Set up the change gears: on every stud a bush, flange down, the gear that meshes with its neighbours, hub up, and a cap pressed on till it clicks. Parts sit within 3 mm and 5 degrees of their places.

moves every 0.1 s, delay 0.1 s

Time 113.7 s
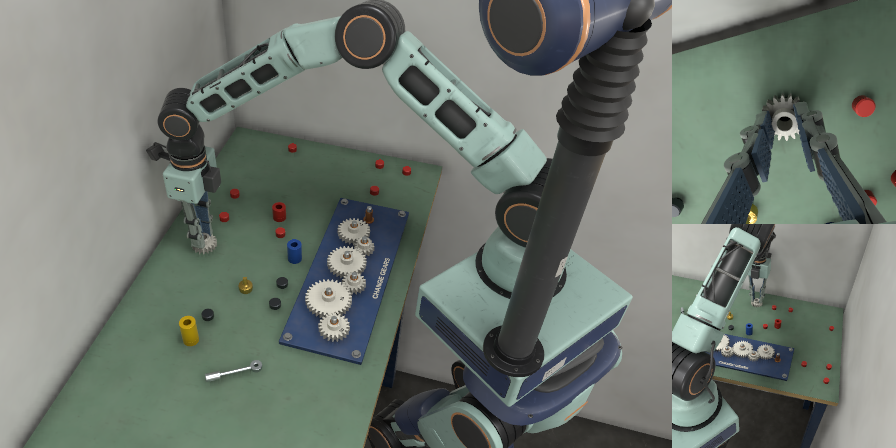C545 R436738489500600499528501596024e514626483

R515466504
R529465506
R541472508
R548483510
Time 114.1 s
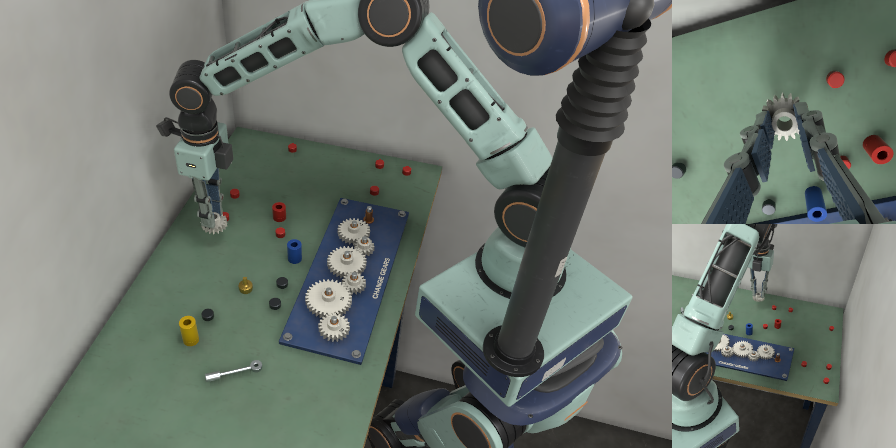C545 R448724491499600500528501596024e526613482

R551492510499499499500
R553497511
R554499511500499499500
R553500511500499499500
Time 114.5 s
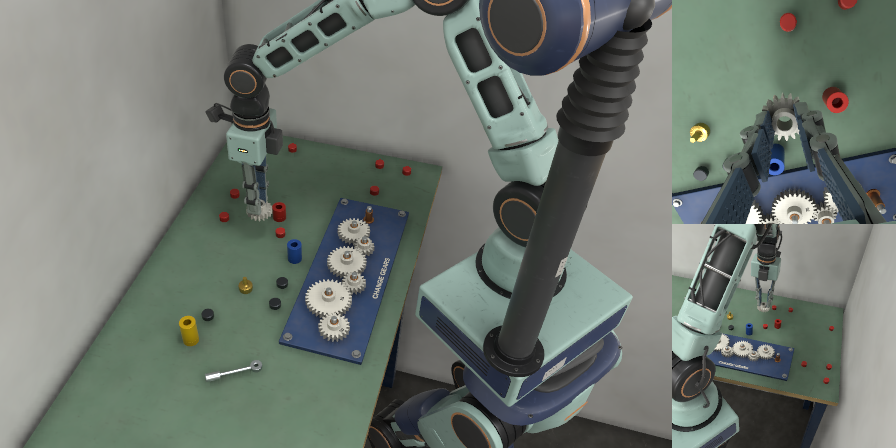C545 R470722496499600499527501596024e542602480

R553500511500499499500
R553500511500499499500
R553500511500499499500
R553500511500499499500
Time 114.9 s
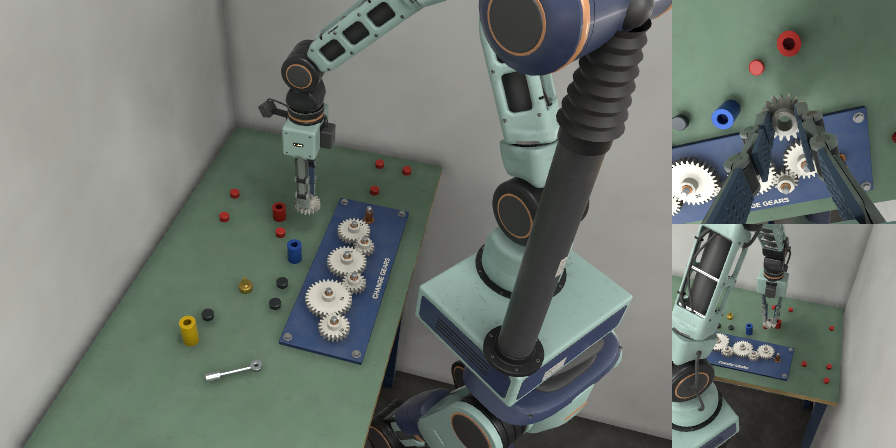C545 R494722500499600500525501597024e556594476

R553501511
R550502511500499499500
R539505508
R527508506499499499500
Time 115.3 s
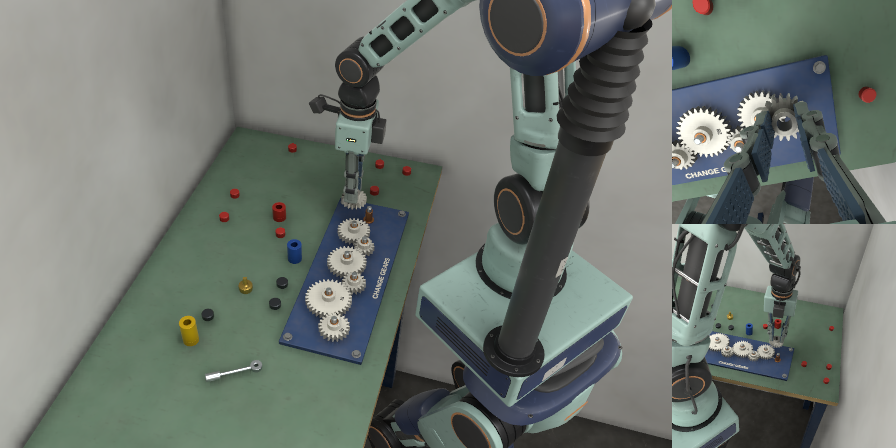C545 R513722504499600500524500597024e565591471

R515509503
R507508501
R502505501
hold
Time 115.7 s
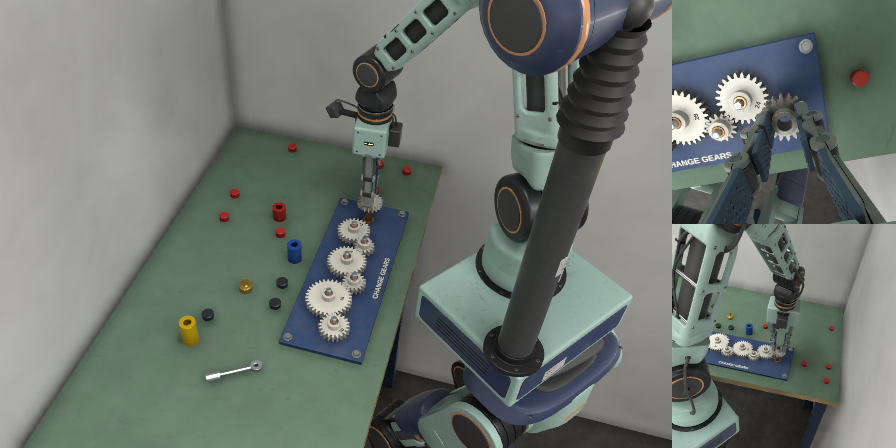C545 R519726505500600499523501597024e566591471

R499500500
hold
hold
hold
R500500500501503500500
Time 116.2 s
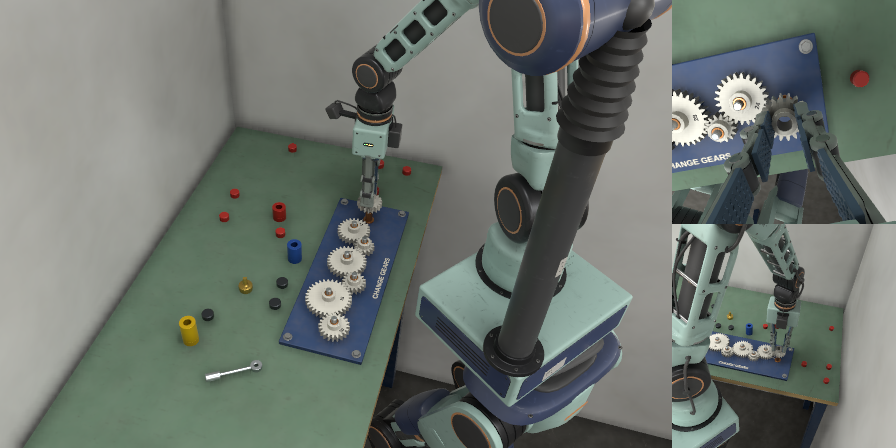C545 R519726505500600499523501597024e566591471

R500502500501508500500
R500504500501508500500
R501505500500504500500
R501505500
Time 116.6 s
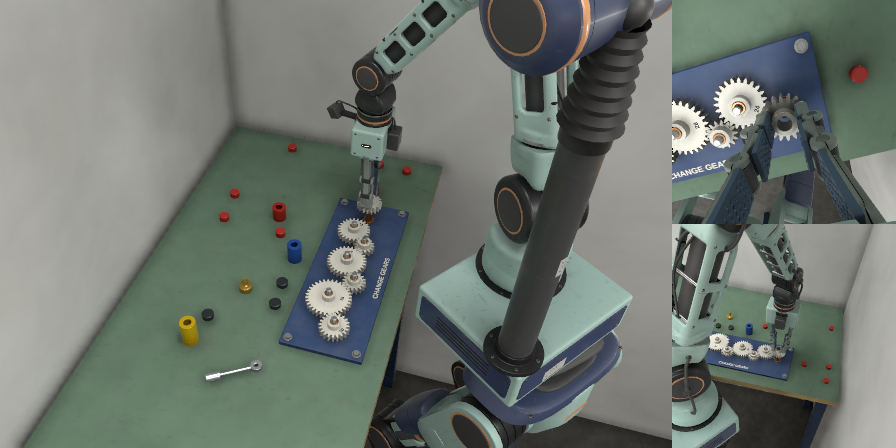C545 R518727505500600500531500595024e566591471

R500506500
R499506500e500503507
R500506500
R501505500
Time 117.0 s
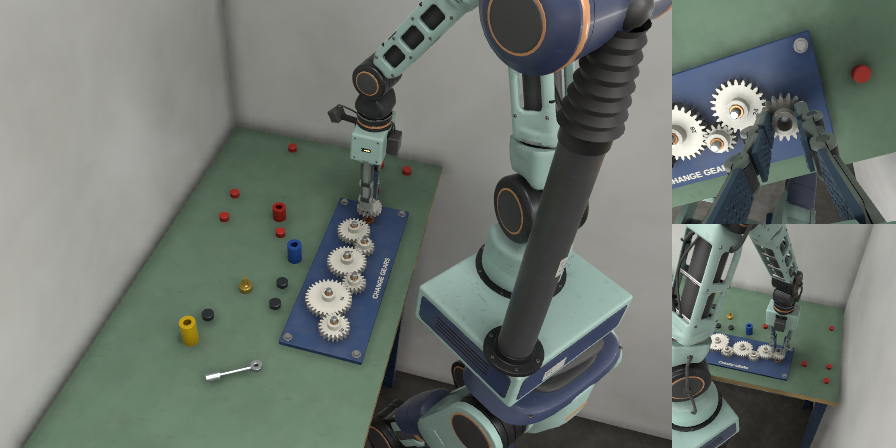C545 R518730505500600500532500595024e565592474

R500505500
R500506500
R500506500
R500505500
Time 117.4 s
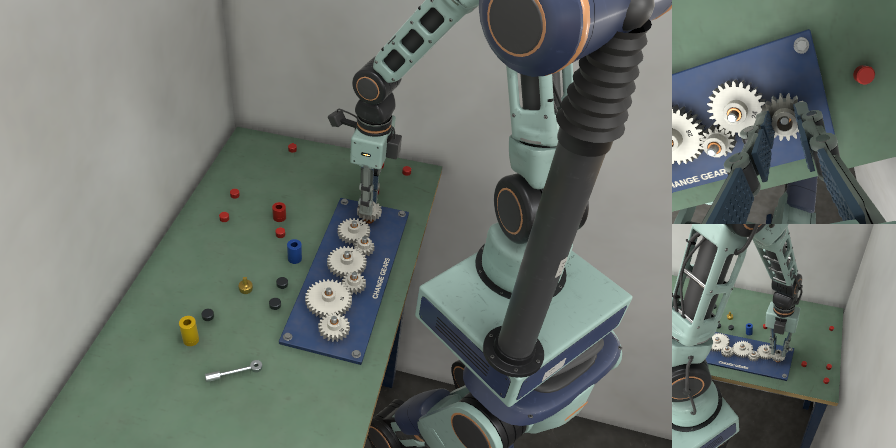C545 R519732505500600500532500595024e564593476

R500505500
R500506500
R500506500
R500505500
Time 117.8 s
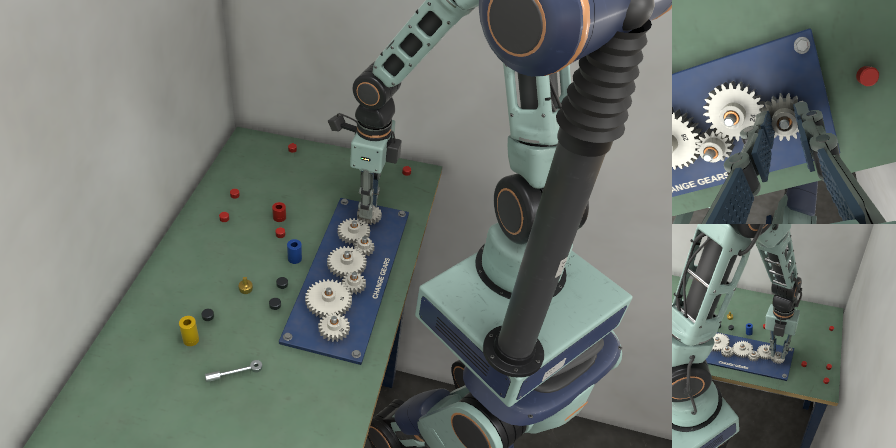C545 R519735505499600500532500595024e563594478

R500503500
hold
hold
R500500500500500500510
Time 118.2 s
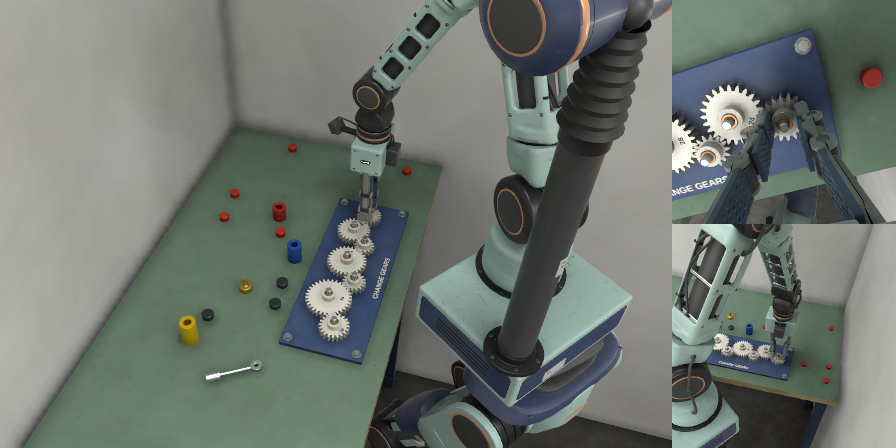C545 R519736505499600500532500595024e562594479

R500500500500500500507
hold
hold
hold
R500492500
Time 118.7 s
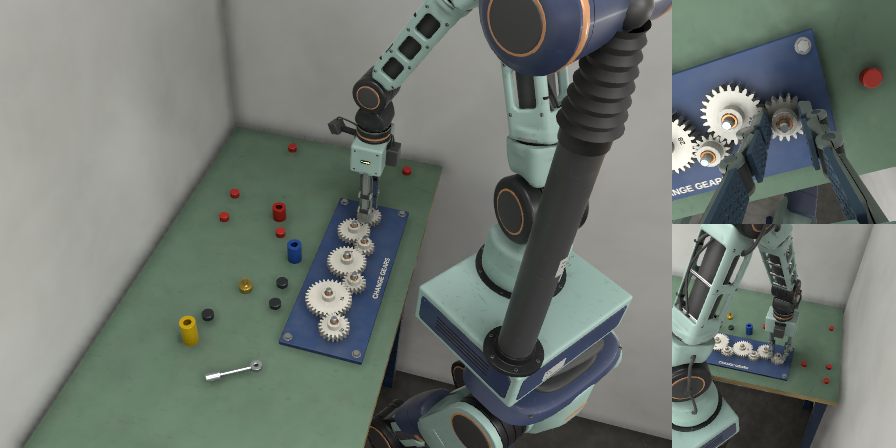C545 R519736505499600500532500595031e562594479

R501482501
R505477509500503501500
R510478520501506502500
R516484529501509503500
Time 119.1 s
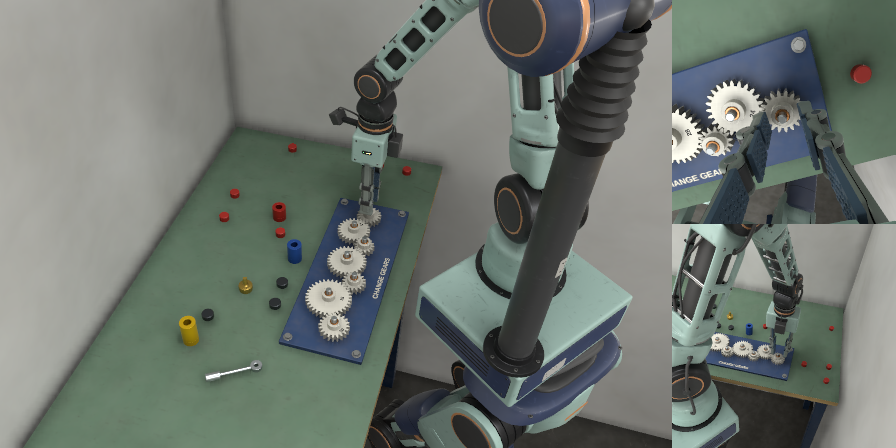C545 R520729508498600500535500594031e567591473

R519492532502513505500
R520497535503516506500
R520500534504516506500
R520501535504516505500
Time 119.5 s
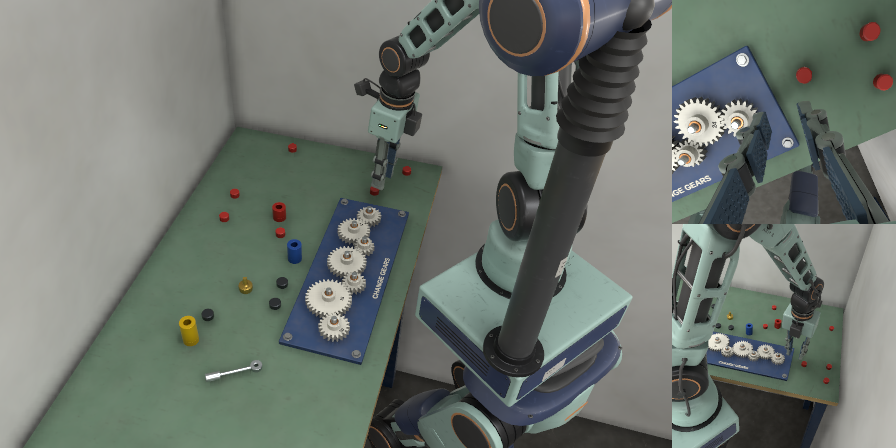C545 R527725520492600504550501586031e571591473

R520500534504516505500
R519500534505517505500
R520501534505517505500
R516503528505515504500
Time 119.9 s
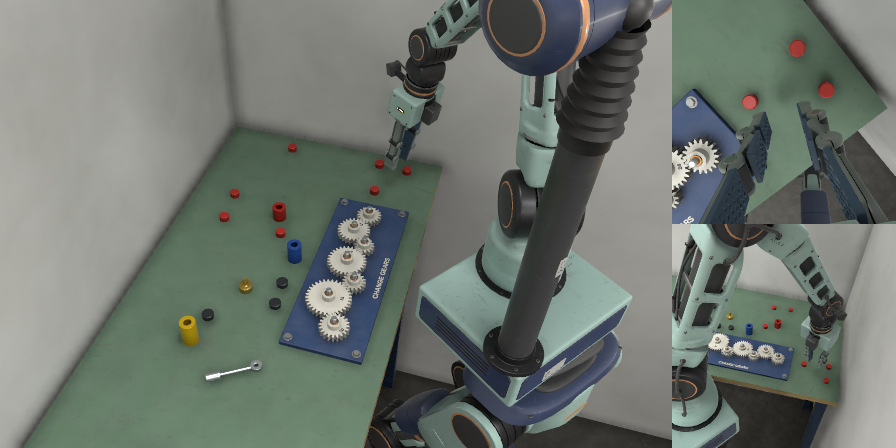C545 R537725537486598514572501569031e576592477

R512505521505513503500
R507505512504509502500
R504505506502505501500
R501504503501502500500
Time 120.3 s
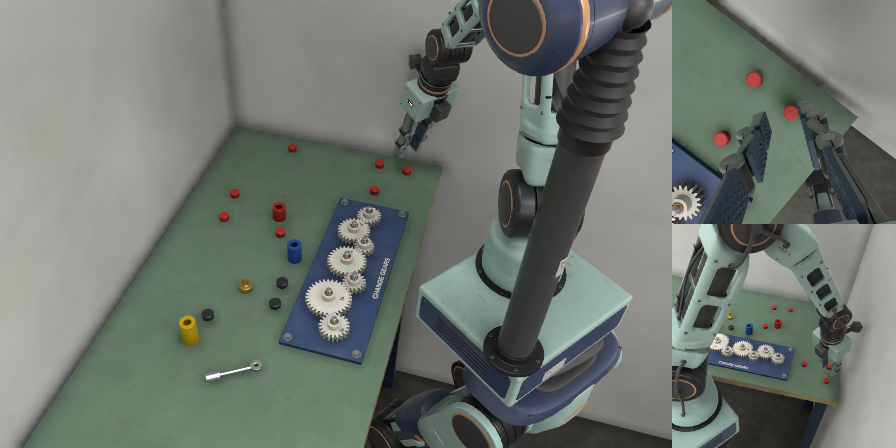C545 R541727545484596521582501557031e576593479

hold
hold
hold
R500508500
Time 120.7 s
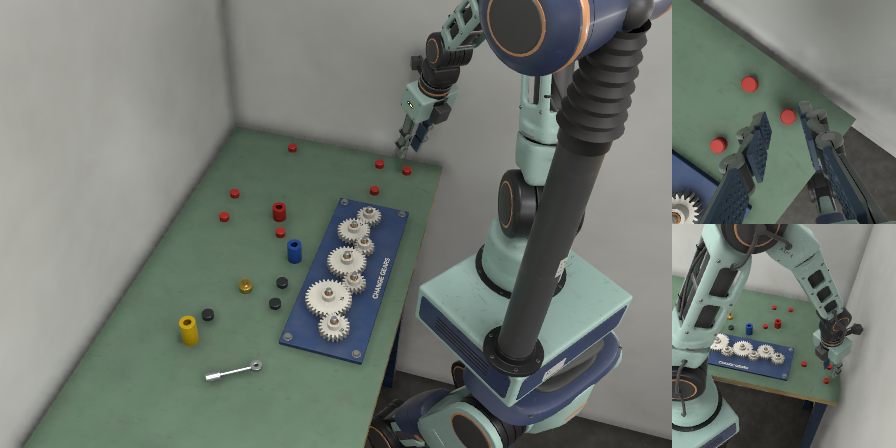C545 R542728546485596522584500555031e576593479

R500517500
R500525499
R501527499
R500522499
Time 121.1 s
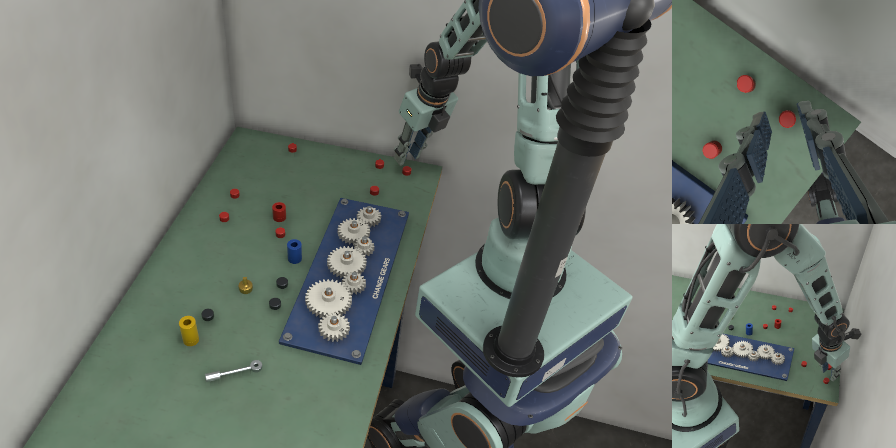C545 R542736546485596522583500555031e574597487

R500514500
R500507500
hold
hold
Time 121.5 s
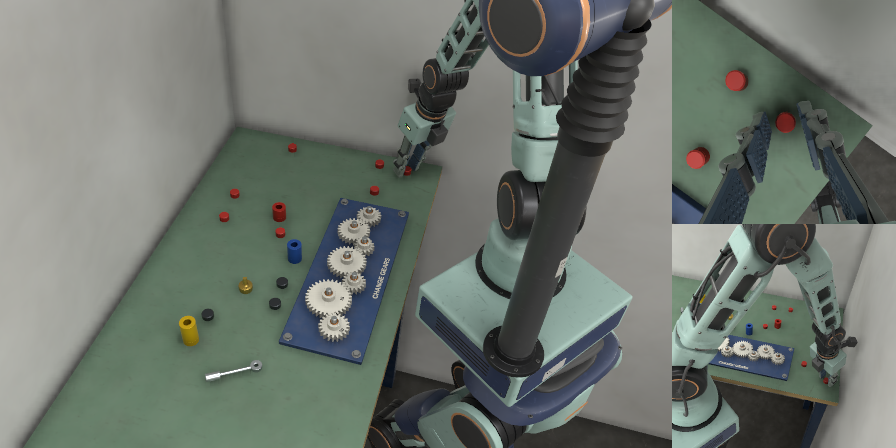C545 R542742546485596522583500555031e573599490

R500499500500500500469
hold
hold
hold
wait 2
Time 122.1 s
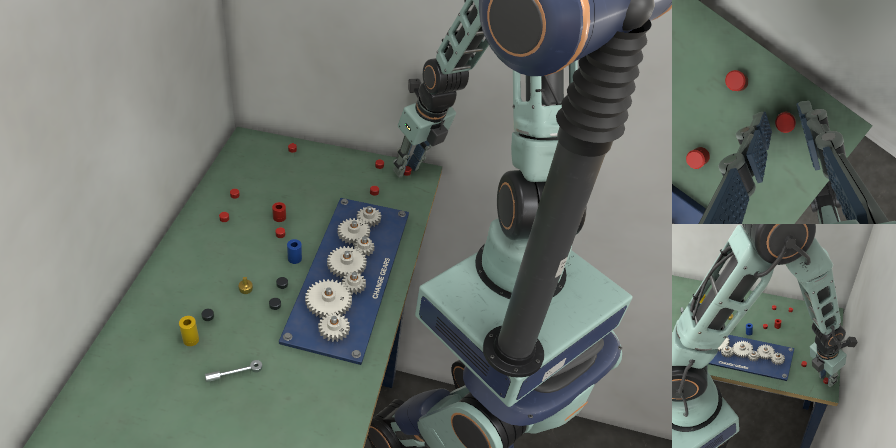C545 R542741546485596522583500555031e573598490

hold
hold
hold
hold
R500490500
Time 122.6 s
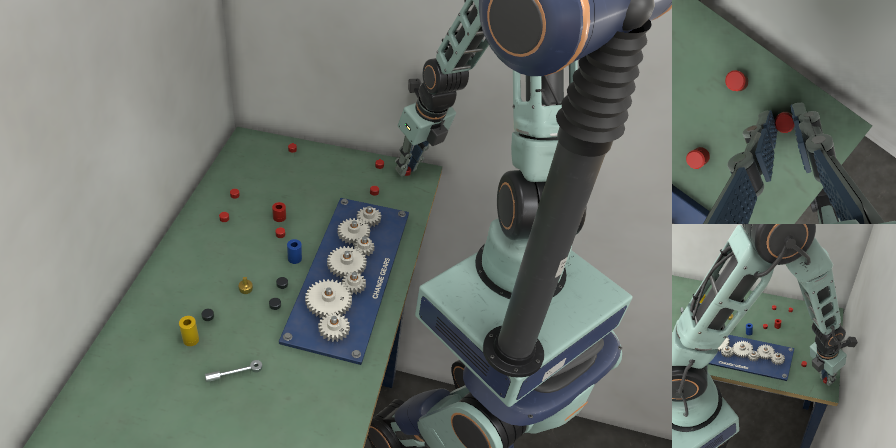C545 R542741546485596522583500555019e573598490

R499480498
R496470491500497500500
R491467484500493500500
R486472475500488500500
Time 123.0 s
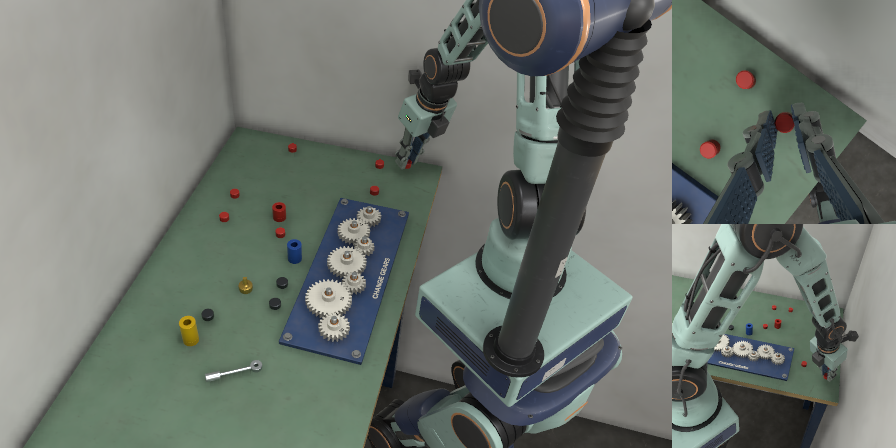C545 R541734544484596522582500557019e575595483

R482481467500485500500
R480490464500484501500
R479495462499483501500
R479499462499482500500
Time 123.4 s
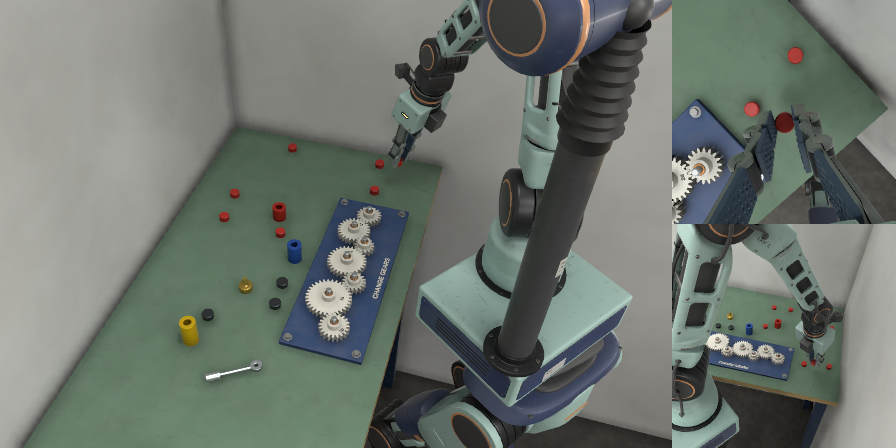C545 R533724529479596519567500574019e576589467

R479500462499482500500
R479502462499483500500
R480503464499483500500
R484506473499484501500
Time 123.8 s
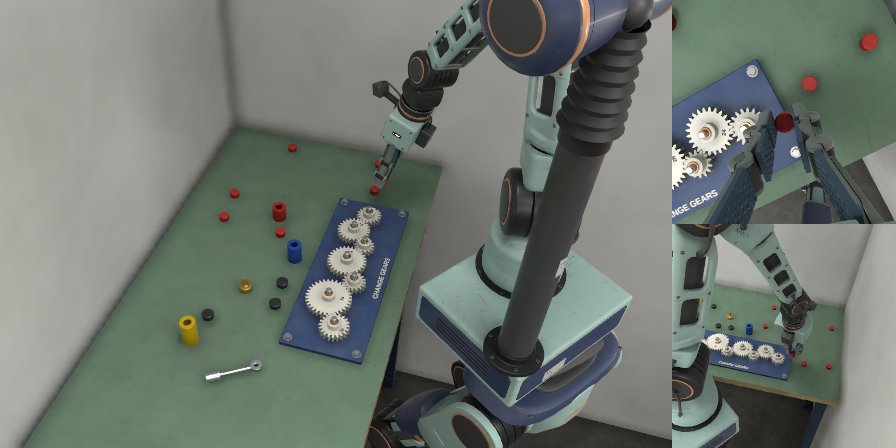C545 R524724512476596513545500589019e575588462

R489509481499486501500
R494509490500491501500
R497508496500496500500
R499504499
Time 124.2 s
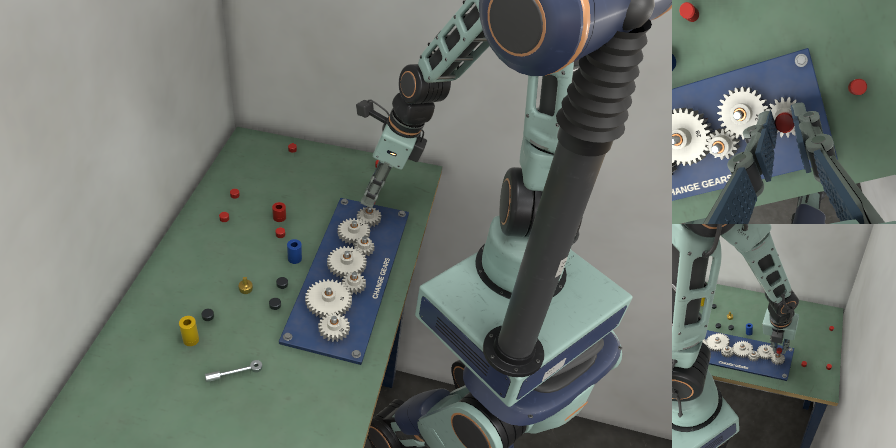C545 R520728505473596508529500596019e575588466

hold
hold
R500502500
R500504500
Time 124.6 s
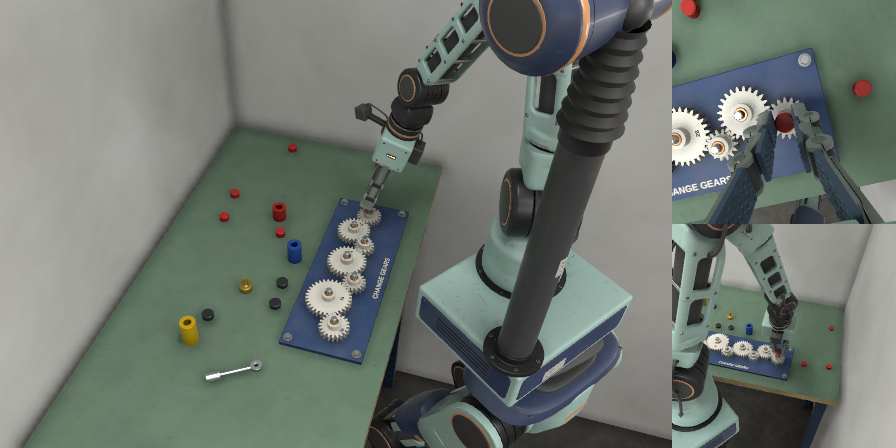C545 R520728505474596508529500596019e575589467

R500507500
R500508500
R500508500
R500507500
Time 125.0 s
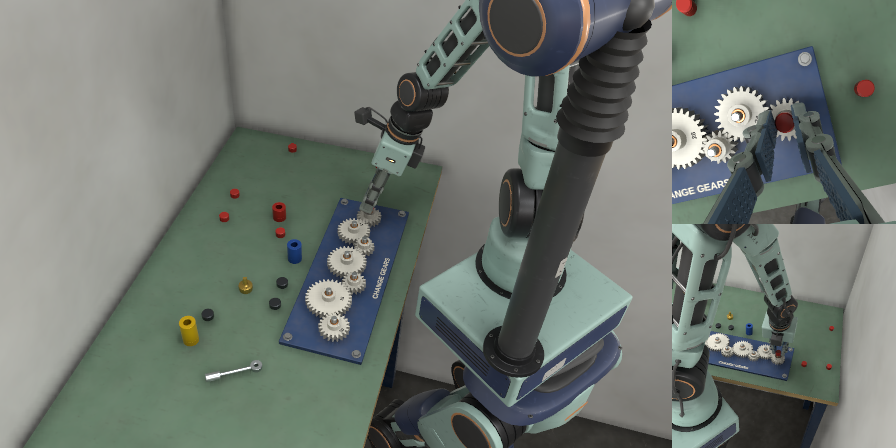C545 R519731505474596508529500596019e574590470

R500505500
R500507500
hold
hold
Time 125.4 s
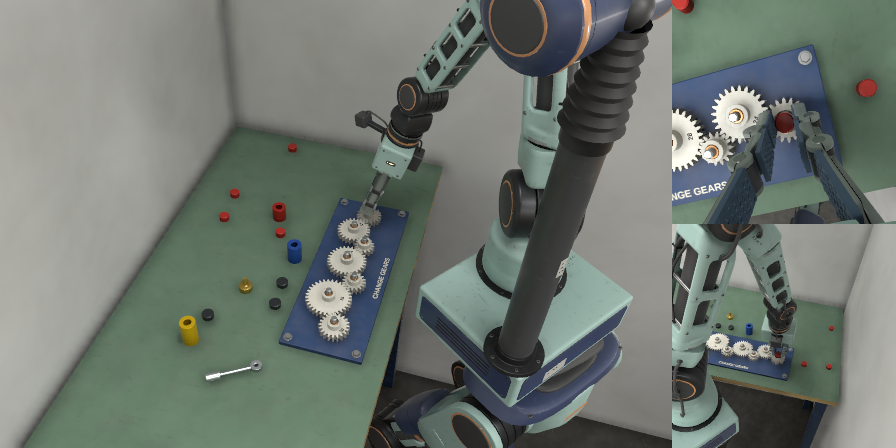C545 R520732505473596508529500596020e574590471

R500505500499500499500
hold
hold
R500502500500500500500
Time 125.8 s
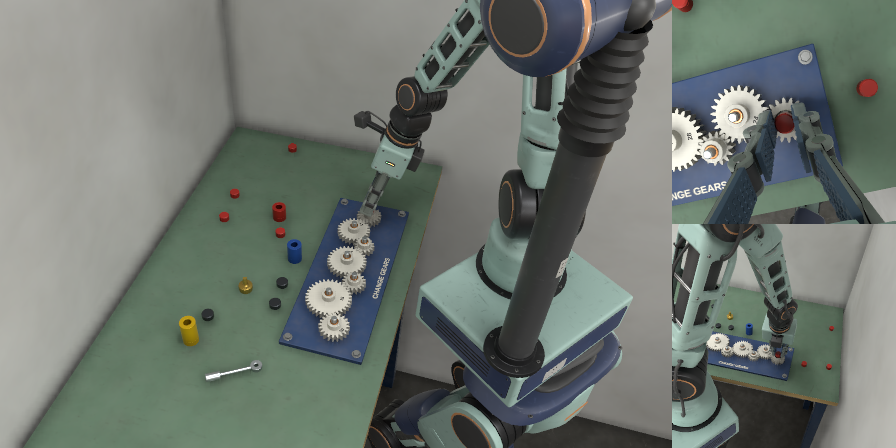C545 R520733505474596507529500596019e573590472

R500500500
hold
R500500500500500500510
R500500500500500500509
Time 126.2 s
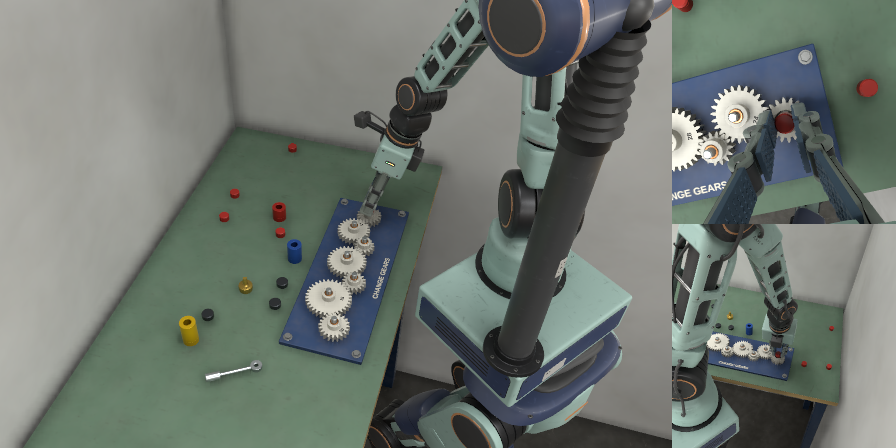C545 R520733505474596507529500596019e573590471

hold
hold
R500498500
R500491501e506497493
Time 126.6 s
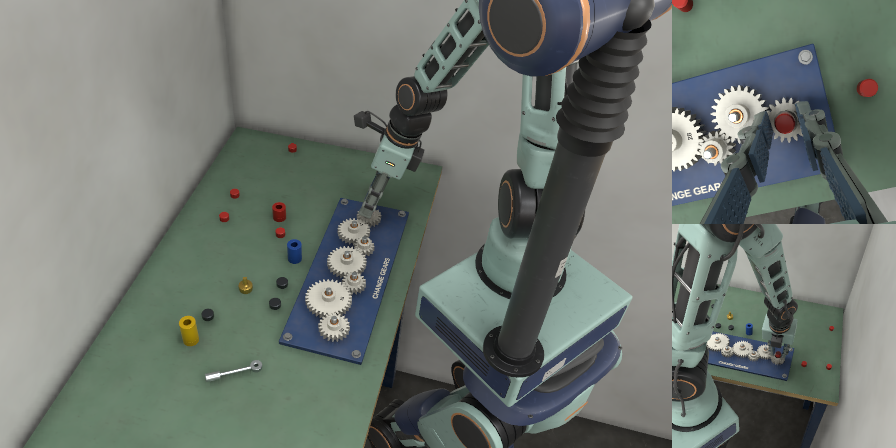C545 R520733505474596507529500596028e573590471

R501484504500501500504
R503483515500503501500
R504488527500506501500
R505494535500511501500
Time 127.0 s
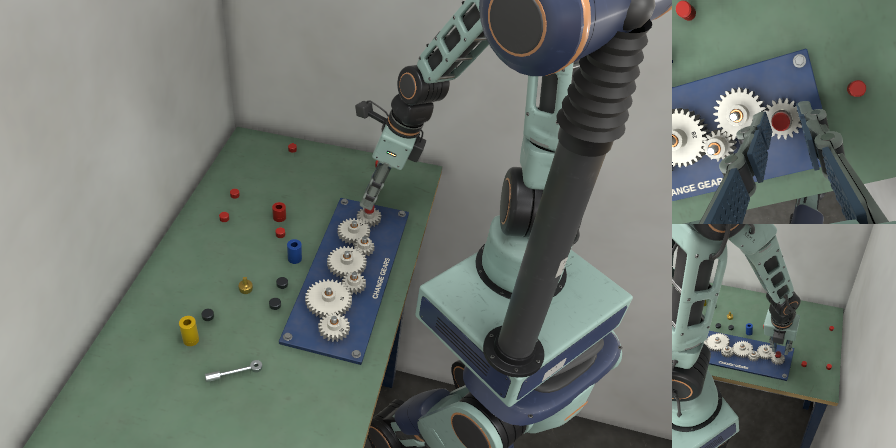C545 R520726509473596509532500595032e576589467

R506498538501515501500
R507500538501517502500
R507500538501517502500
R506500538502517501500
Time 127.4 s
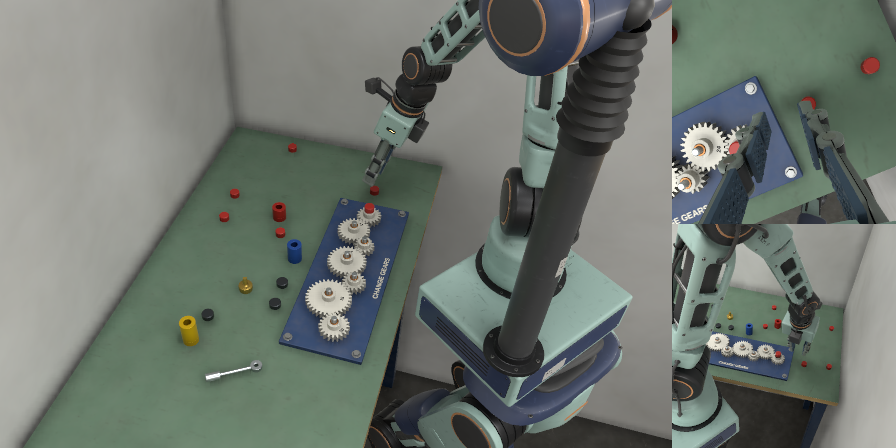C545 R523725524474596514549501587032e577590472

R506500538502518501500
R506501538502517501500
R506502537502517501500
R505503530502516501500
